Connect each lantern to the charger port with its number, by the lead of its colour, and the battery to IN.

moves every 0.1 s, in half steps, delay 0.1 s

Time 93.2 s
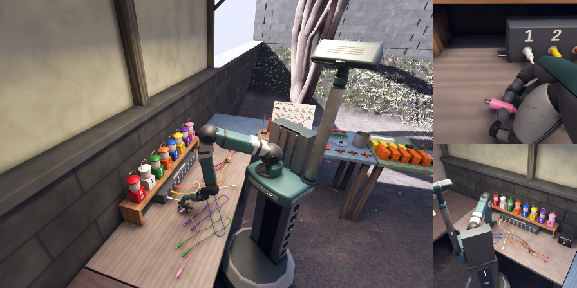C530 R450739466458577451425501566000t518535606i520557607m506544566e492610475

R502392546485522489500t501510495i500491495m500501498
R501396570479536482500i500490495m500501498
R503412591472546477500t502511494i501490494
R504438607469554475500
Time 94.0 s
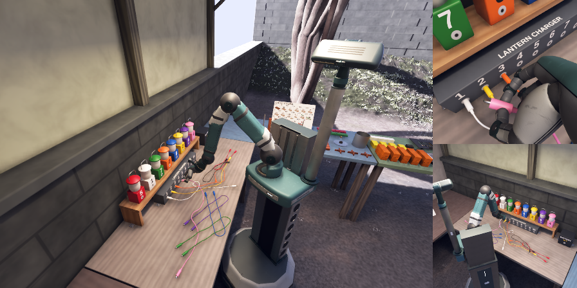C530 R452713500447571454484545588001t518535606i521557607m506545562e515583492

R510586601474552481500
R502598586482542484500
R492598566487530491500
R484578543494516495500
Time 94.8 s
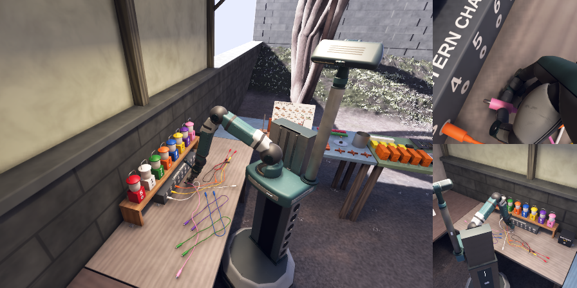C530 R448741524441571462524560576001t518535606i521557607m506545562e502605506

hold
hold
R490500503497504498500
R480500508495508494500
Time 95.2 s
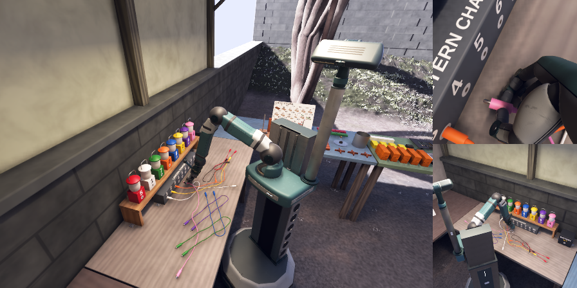C530 R448742524441571462524560576001t518535606i521557607m506545562e502606506

R474500508493508493500
R477500508493508493500
R481500506
R486498505
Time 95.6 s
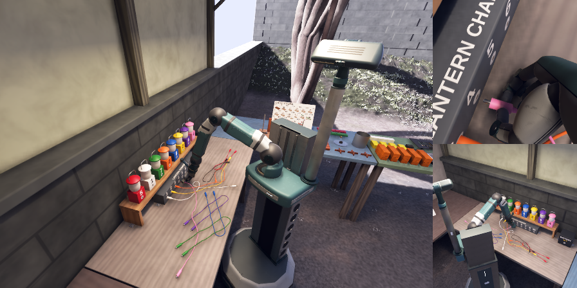C530 R443742526442572462532563571001t518535606i521557607m506545562e501608506

R489498505
R489500505t503511494
hold
hold
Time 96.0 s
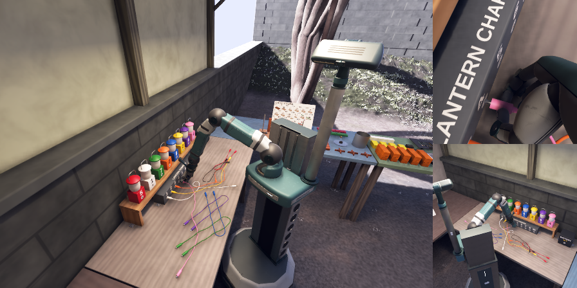C530 R441742526442572462532563571000t517536606i521557607m506545562e501608506

hold
R489498502t505518489i501484490m500500501
R484496501t506526482i503477483
R479494502t506526481
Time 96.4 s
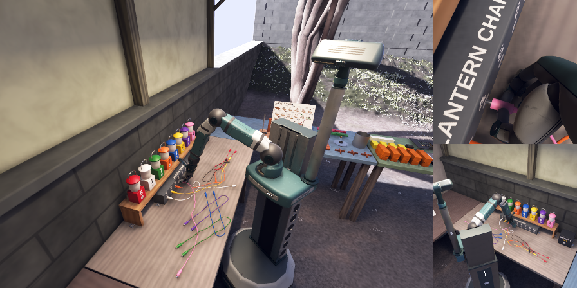C530 R440742526442572462532563571000t517536605i519557607m506545563e500609506

R479494502t506526481
R476494502
R473494503502498501500i506476483m500500499
R475494504t505525483i506476482
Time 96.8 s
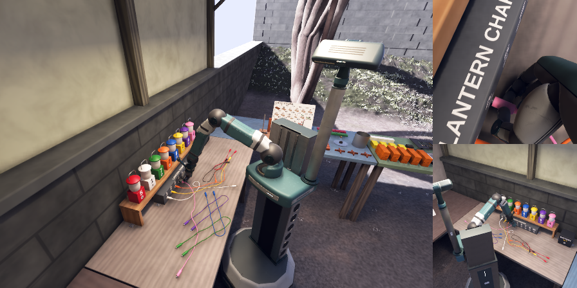C530 R439742526442572462532563571000t517537604i519558607m506545563e500609506

hold
hold
hold
Rt504519488i505480487
R483496503t501507497i501492497
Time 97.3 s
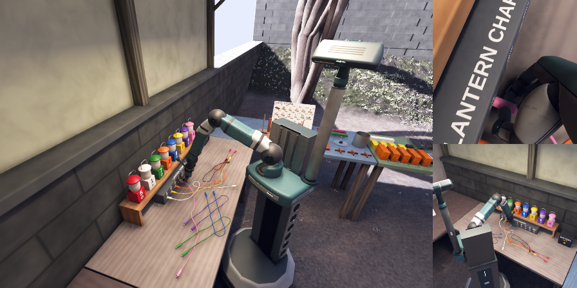C530 R438742526442572462532563571000t516538604i518558607m506545562e500609506

R489496502t500499500i500500501
R494498501500498500500t501496501i500502500
R506500499502498501500t501494501i500503499
R518502496503494502500t501492503i499504499m500499505
R525502496505492504500t501494501i499505499m500498507
